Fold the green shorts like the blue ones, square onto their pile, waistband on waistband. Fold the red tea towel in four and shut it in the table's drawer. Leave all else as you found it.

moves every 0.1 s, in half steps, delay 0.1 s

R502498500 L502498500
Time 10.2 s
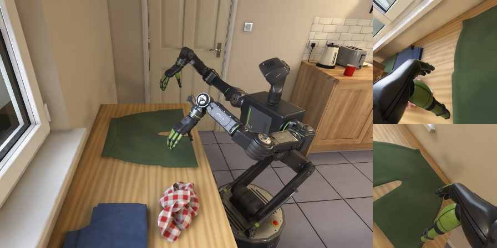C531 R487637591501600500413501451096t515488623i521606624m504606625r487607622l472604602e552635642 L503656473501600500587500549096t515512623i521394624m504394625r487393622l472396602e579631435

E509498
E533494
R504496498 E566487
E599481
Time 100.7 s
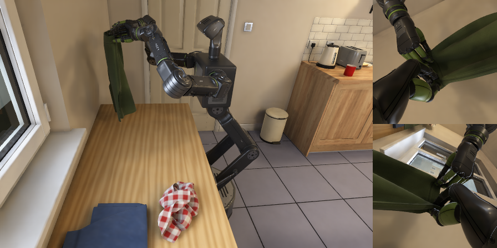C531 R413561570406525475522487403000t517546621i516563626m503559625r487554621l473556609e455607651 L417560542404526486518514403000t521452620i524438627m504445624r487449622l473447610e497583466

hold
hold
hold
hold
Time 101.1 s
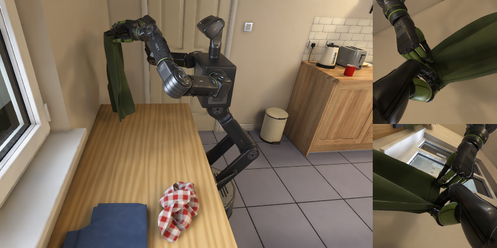C531 R413561570406525475522487403000t517546621i516563626m503559625r487554621l473556609e455607651 L417560542404526486518514403000t521452620i524438627m504445624r487449622l473447610e497583466

hold
hold
hold
hold
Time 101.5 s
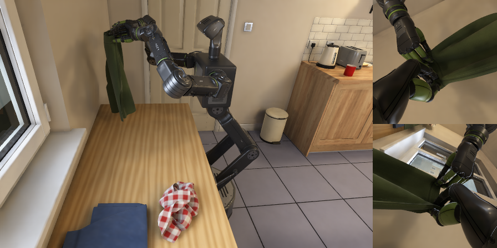C531 R413561570406525475522487403000t517546621i516563626m503559625r487554621l473556609e455607651 L417560542404526486518514403000t521452620i524438627m504445624r487449622l473447610e497583466

hold
hold
hold
hold
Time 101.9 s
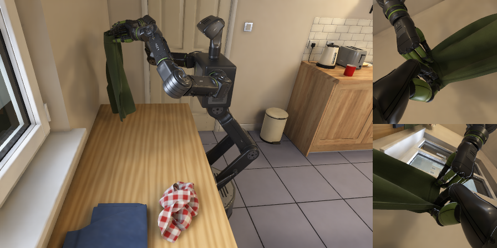C531 R413561570406525475522487403000t517546621i516563626m503559625r487554621l473556609e455607651 L417560542404526486518514403000t521452620i524438627m504445624r487449622l473447610e497583466

hold
hold
hold
hold
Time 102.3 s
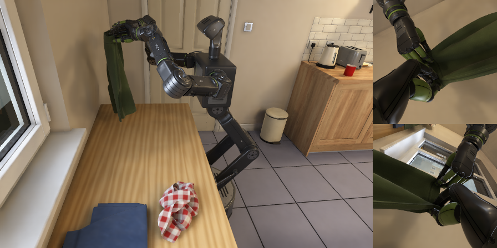C531 R413561570406525475522487403000t517546621i516563626m503559625r487554621l473556609e455607651 L417560542404526486518514403000t521452620i524438627m504445624r487449622l473447610e497583466

hold
hold
hold
hold
hold
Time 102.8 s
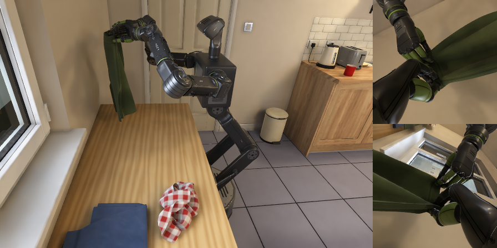C531 R413561570406525475522487403000t517546621i516563626m503559625r487554621l473556609e455607651 L417560542404526486518514403000t521452620i524438627m504445624r487449622l473447610e497583466

hold
hold
hold
hold
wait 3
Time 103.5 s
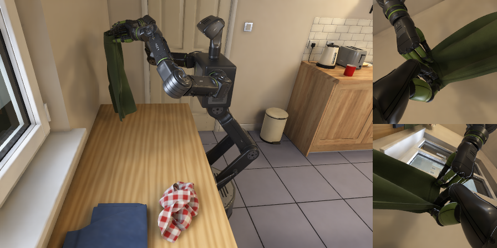C531 R413561570406525475522487403000t517546621i516563626m503559625r487554621l473556609e455607651 L417560542404526486518514403000t521452620i524438627m504445624r487449622l473447610e497583466

hold
hold
hold
hold
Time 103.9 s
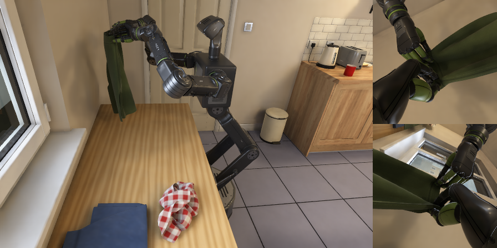C531 R413561570406525475522487403000t517546621i516563626m503559625r487554621l473556609e455607651 L417560542404526486518514403000t521452620i524438627m504445624r487449622l473447610e497583466

hold
hold
hold
hold
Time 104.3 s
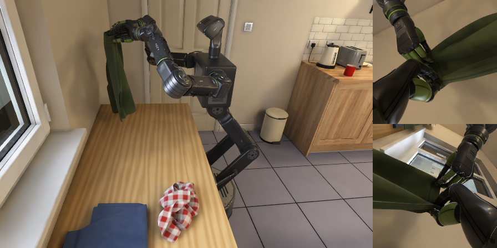C531 R413561570406525475522487403000t517546621i516563626m503559625r487554621l473556609e455607651 L417560542404526486518514403000t521452620i524438627m504445624r487449622l473447610e497583466

hold
hold
hold
hold
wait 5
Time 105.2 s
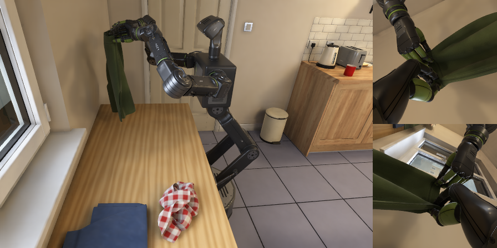C531 R413561570406525475522487403000t517546621i516563626m503559625r487554621l473556609e455607651 L417560542404526486518514403000t521452620i524438627m504445624r487449622l473447610e497583466

R500496500 L502498500 B499500500
R496496499 L498498500 B497500500
R494496499 L494496499 B495500500
R494496499 L492496501 B494500500
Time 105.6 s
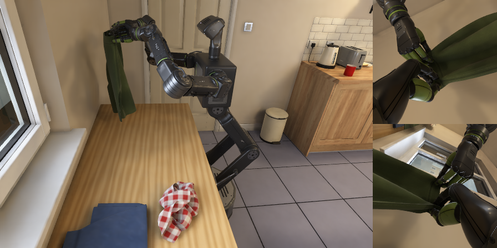C531 R412561570406525475522487403000t517546621i516563626m503559625r487554621l473556609e456607651 L417560542404526486518514403000t521452620i524438627m504445624r487449622l473447610e498583467

R490496498 L488496500 B492500500
R484498497 L484498497 B491501500
R482498497 L482498497 B489501499
R479498495 L479496495500498502500 B488500499
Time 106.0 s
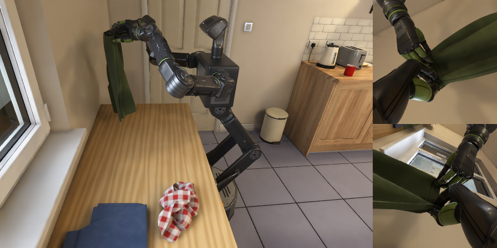C531 R412561570406525475522487403000t517546621i516563626m503559625r487554621l473556609e460607650 L417560542404526486518514403000t521452620i524438627m504445624r487449622l473447610e501583468

R476496496 L478496497 B487500500
R476496498 L476496498 B486500500
R474498498 L472500496 B485500499
R474498496 L472498496 B485501499
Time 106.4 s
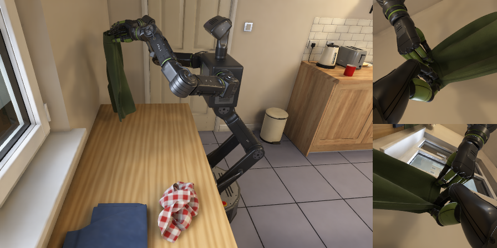C531 R412561570406525476522487403000t517546621i516563626m503559625r487554621l473556609e465607649 L417560542404526486518514403000t521452620i524438627m504445624r487449622l473447610e504584471

R473496494 L472498496 B484501500
R471498493 L471498493 B484501500
R472496496 L473498494 B484500500
R472496498 L474496498 B484500499
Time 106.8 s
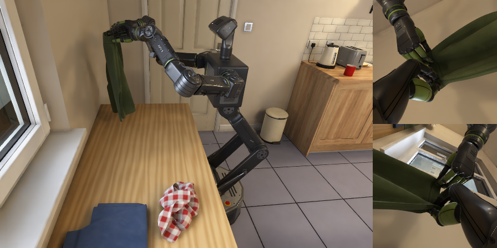C531 R412561569406525476522487403000t517546621i516563626m503559625r487554621l473556609e472606648 L417560542404526486518514403000t521452620i524438627m504445624r487449622l473447610e509584475

R472496498 L474498498 B484500499
R474496498 L474496496 B485501500
R477498494 L476498496 B486501500
R479498495500498502500 L477498494 B487500500
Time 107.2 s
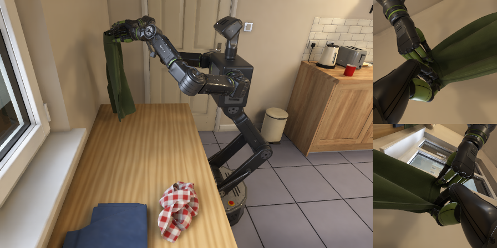C531 R412561570406525476522487403000t517546621i516563626m503559625r487554621l473556609e478604646 L417560542404526486518514403000t521452620i524438627m504445624r487449622l473447610e513584479

R480496497 L481498495 B489500500
R482496499 L482498499 B490500499
R486496498 L486498500 B491500499
R490496498 L488498498500498500500 B492500500
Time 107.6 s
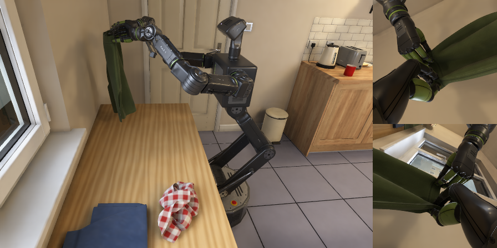C531 R412561570406525475522487403000t517546621i516563626m503559625r487554621l473556609e483603645 L417560542404526486518514403000t521452620i524438627m504445624r487449622l473447610e516584482

R492496499 L494496499 B494501500
R496498499 L496496499 B496501500
R498498500
R500498500 L500498500
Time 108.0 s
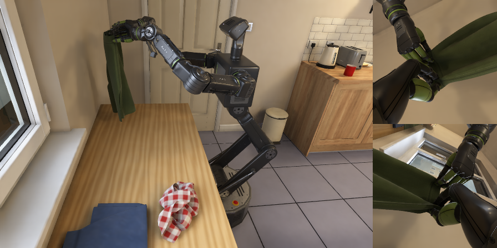C531 R412561569406524475523487403000t517546621i516563626m503559625r487554621l473556609e484603644 L417560542404526486518514403000t521452620i524438627m504445624r487449622l473447610e517584483

hold
hold
hold
hold
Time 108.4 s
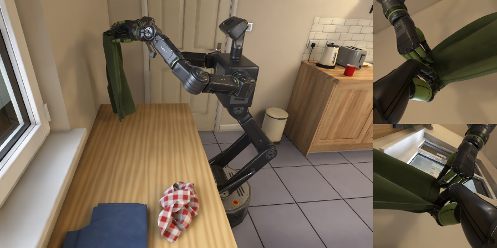C531 R412561569406524475523487403000t517546621i516563626m503559625r487554621l473556609e484603644 L417560542404526486518514403000t521452620i524438627m504445624r487449622l473447610e517584483

hold
hold
hold
hold
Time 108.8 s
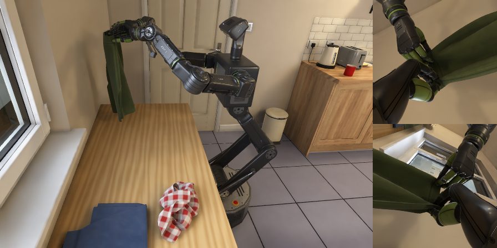C531 R412561569406524475523487403000t517546621i516563626m503559625r487554621l473556609e484603644 L417560542404526485518514403000t521452620i524438627m504445624r487449622l473447610e517584483

hold
hold
hold
hold
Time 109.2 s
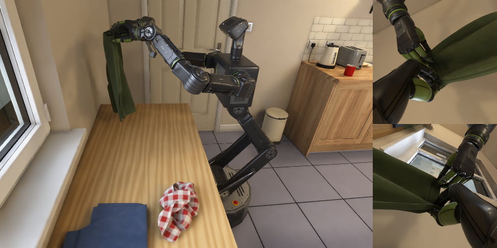C531 R412561569406524475523487403000t517546621i516563626m503559625r487554621l473556609e484603644 L417560542404526485518514403000t521452620i524438627m504445624r487449622l473447610e517584483

hold
R496504499500500502500 L496504499500500502500
R486512500 L486512500
R476522498499500504500 L474522498499500504500
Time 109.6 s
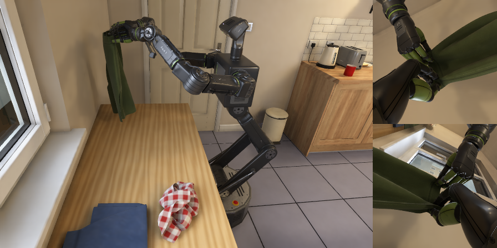C531 R410562569406524475523488403000t517546621i516563626m503559625r487554621l473556609e484604643 L415562541404525485518514403000t521452620i524438627m504445624r487449622l473447610e516585483

R468526497499500506500 L468528497499500506500
R466530497499500506500 L466532497499500506500
R466530499497500506500 L466530499499500506500
R468528499497502506500 L466528497499500506500
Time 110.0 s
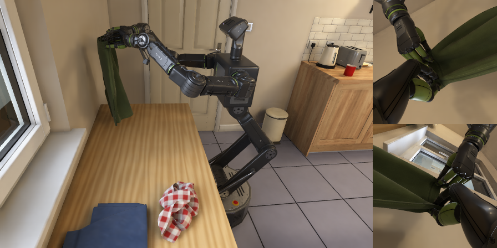C531 R402569568405520475523487404000t517546621i516563626m503559625r487554621l473556609e484608641 L407569541403521485518514403000t521452620i524438627m504445624r487449622l473447610e513590486

R472528498499502506500 L470528497499500508500
R486530498499500508500 L486532500499500508500
R502534500499500508500 L502534500499500506500t500473484
R517534505499500508500i504474490 L518534503499500506500
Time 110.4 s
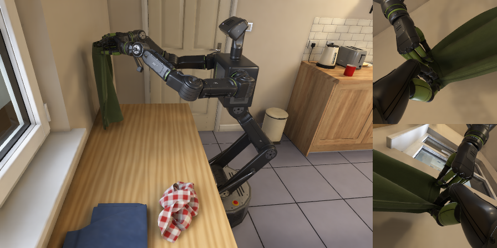C531 R398576568404515475523488403000t517546621i516563626m503559625r487554621l473556609e485613641 L402576540402516485517514402000t521452620i524438627m504445624r487449622l473447610e512596486

R529534507499500506500 L532536505499500506500
R540530506499500506500 L540532506499500506500
R544528505t502530482 L543526507499500506500i495528488
R544524505499500504500i501474489 L543524507499500504500
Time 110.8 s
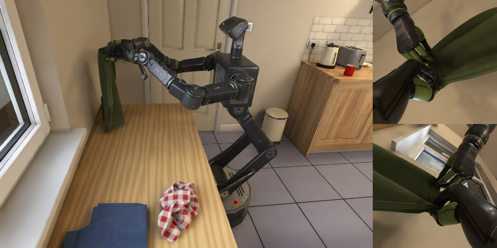C531 R405584569404511475524488404000t519546621i519563626m503558625r487554621l473556609e487624647 L410583541402512485516514402000t521452620i524438627m504444624r487449622l473447610e515604480

R542524506499500504500 L542524506499500504500l500501500
R542526506499500504500r500499500l500499500 L542526506499500504500
R542526506499500504500m501490496 L542526506
R543526507 L543526507500500502500
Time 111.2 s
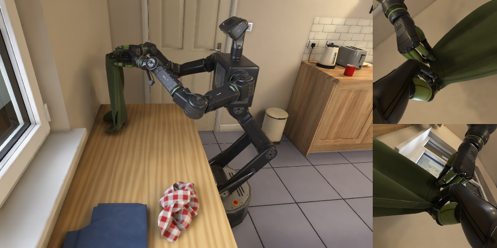C531 R414590570403508475524488404000t521546621i523563626m503558624r487553622l473555609e491632652 L418589543402509485516514402000t521452620i525438627m504444624r487449622l473447610e519613476

R543526507 L543528507
R542528504t500531481i496473489 L542528506
R540528506 L540526506
R540526506m501490495 L540528506
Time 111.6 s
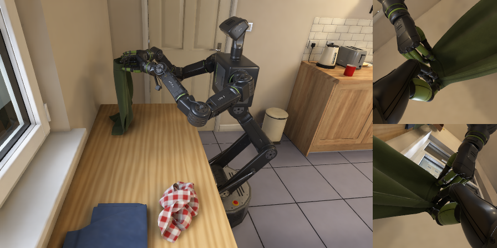C531 R423597572403507475524488404000t521546622i523562627m503557625r487553621l473555609e495639656 L427596544401509485516513402000t521452620i525438627m504444624r487449622l473448610e523620474

R540526506r500499500l500499500 L540528506
R540528506t500532481i496473488 L542528506
R540528506 L542528506
R542528506 L540528506
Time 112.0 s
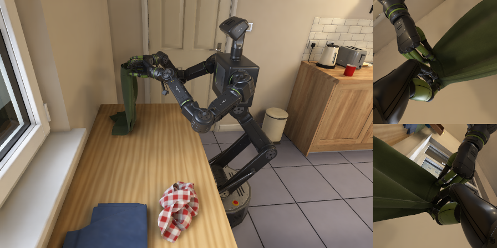C531 R431603573403507475524488404000t521546622i523563627m503557625r487552621l473554609e500646660 L436603545401509485516513402000t521452620i525438627m504444624r487449622l473448610e527627472

R540528506 L540528506
R538528506500500498500 L540528506500500498500
R540528504 L538528506
R540530504501500496500 L540530506501500496500
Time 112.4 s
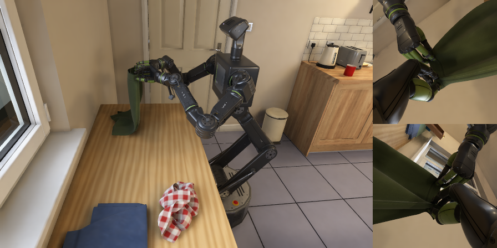C531 R440610574404508475524488404000t521547622i523563627m503557625r487552621l473554609e506652663 L444610546402510486516514402000t521452620i525438627m504444624r487449622l473448610e532633470

R540532506e529528509 L542532506
R540530506501500496500e529528507 L540530506501500496500e521518493
R540530506e529524509 L538528506e519516495
R538530506500500498500e529522511 L538530506501498496500e521520495
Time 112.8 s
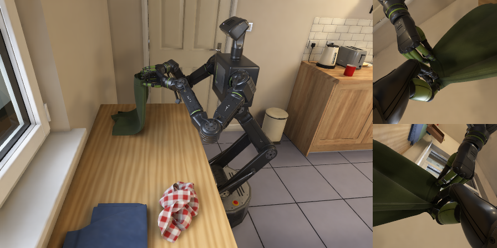C531 R448617576404511475523488404000t521547622i523563627m503557625r487552621l473554609e513658665 L453617548402512486516513402000t521452620i525438627m504444624r487449622l473448610e537637469

R538530506501500496500e531522509 L540530506
R540528506501500496500e531520509 L540528506501500496500
R540528506501500496500e533520509 L538528506
R538530504e533520509 L538530506501500496500
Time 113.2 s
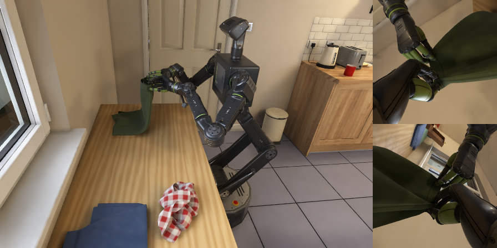C531 R456624577404514475523487404000t521547622i523563627m503557625r487552621l473554609e520663667 L461624549402515486517513402000t521452620i525438627m504444624r487449622l473448610e542642468

R536528505500500498500e533518509 L536528505
R530522505503500496500e527514506 L530522505500500498500
R522514503 L522514503500500498500
R512506502 L512506502
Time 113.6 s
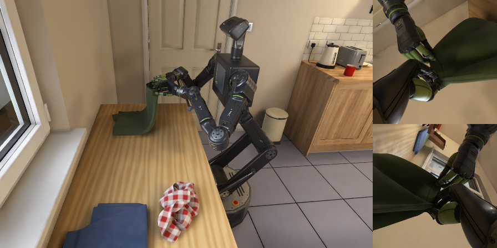C531 R463630578404516475523488403000t521547622i523563627m503557625r487552621l473554609e526666669 L467629550403517486517513402000t521452620i525438627m504444624r487449622l473448610e546645468

R504502501 L504502501
Lt500473483
hold
hold
hold
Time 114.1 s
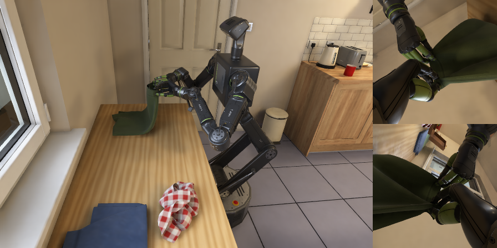C531 R463630578404516475523488403000t521547622i523563627m503557625r487552621l473554609e527666669 L467630550403517486517513402000t521452620i525438627m504444624r487449622l473448610e547646468

hold
B499500500
B492500500
B480500500
B466500500
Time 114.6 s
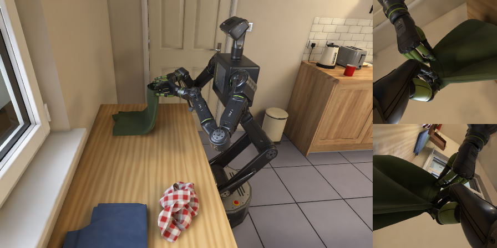C531 R465631578405517476523488403000t521547622i523563627m503557625r487552621l473554609e531666669 L470631550403518486517513402000t521452620i525438627m504444624r487449622l473448610e550646468

B454501500
B445501500
B442500500
B441500500
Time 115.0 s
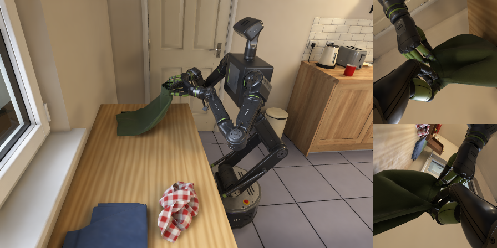C531 R490630582404516475523488403000t521547622i523563627m503557624r487552621l473554609e553666673 L495629554402517486517513402000t521452620i525438627m504444624r487449622l473448610e573646471

B443501500
B451501500
B461500500
B473500500
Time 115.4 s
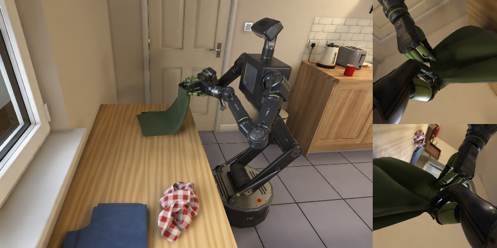C531 R512629585404516475523488403000t521547622i523563627m503557625r487552621l473554609e575666676 L517629557402517486517513402000t521452620i525438627m504444624r487449622l473448610e595646475

B487500500
hold
hold
hold
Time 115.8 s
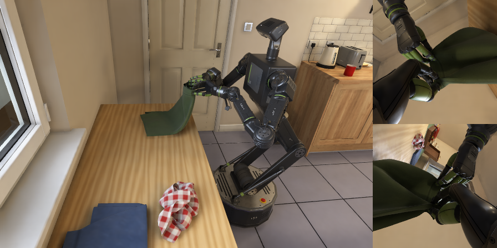C531 R514630585404516476523488403000t521547622i523563627m503557625r487552621l473554609e578666676 L518630557403518486517513402000t521452620i525438627m504444624r487449622l473448610e598646475

hold
hold
hold
hold
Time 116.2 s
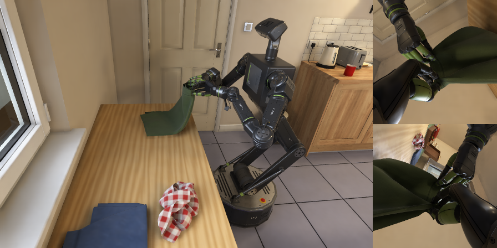C531 R515630585404516475523488403000t521547622i523563627m503557625r487552621l473554609e578666676 L519630557403517486517513402000t521452620i525438627m504444624r487449622l473448610e598646475

hold
hold
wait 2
R502498500 L502498500
R498498500 L498498500 B498500500
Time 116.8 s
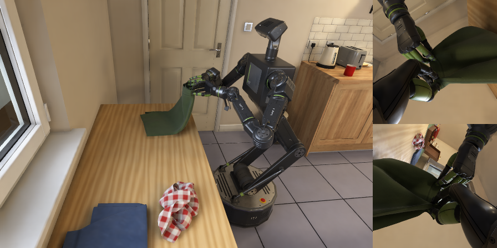C531 R514630585404516475523488403000t521547622i523563627m503557625r487552621l473554609e578666676 L519630557403517486517513402000t521452620i525438627m504444624r487449622l473448610e598646475

R496498499 L496498499 B497500500
R496496499 L494496499 B496500500
R492496499 L492498499 B494500500
R488498498 L488498498 B492500500
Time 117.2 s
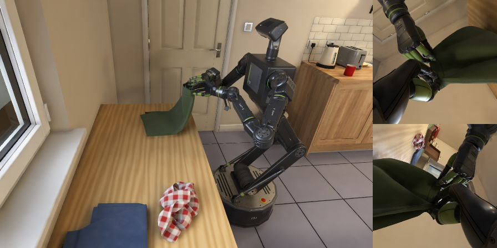C531 R514630585404516476523488403000t521547622i523563627m503557625r487552621l473554609e579665676 L518630557403517486517513402000t521452620i525438627m504444624r487449622l473448610e599645475

R486498498 L488496500 B492500500
R484498498 L484498498 B491500500
R480498497 L480500497 B489500500
R480498497 L478498497 B488500500
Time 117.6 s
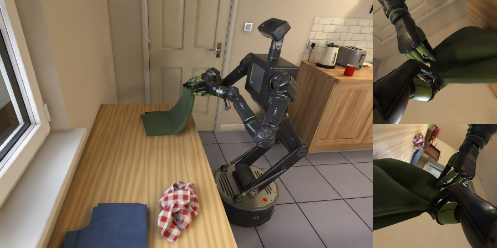C531 R514630585404516475523488403000t521547622i523563627m503557625r487552621l473554609e580664676 L518630557403518486517513402000t521452620i525438627m504444624r487449622l473448610e602645477

R480496497 L478496497 B488500500
R476496498 L476496496 B487500500
R474496498 L474498498 B486500499
R472498498 L474498496 B485500499
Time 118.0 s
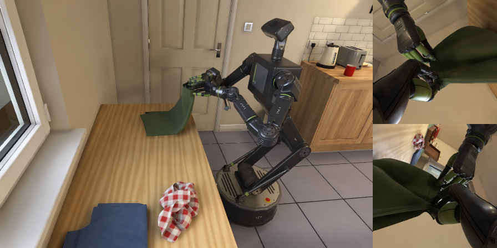C531 R514630585404516476523488403000t521547622i523563627m503557625r487552621l473554609e583662677 L518630557403517486517513402000t521452620i525438627m504444624r487449622l473448610e605643478

R472498496 L474498496 B484500500
R472496496 L472498496 B484500500
R472496496 L470496495 B484500500
R470498495 L468498495 B483500500
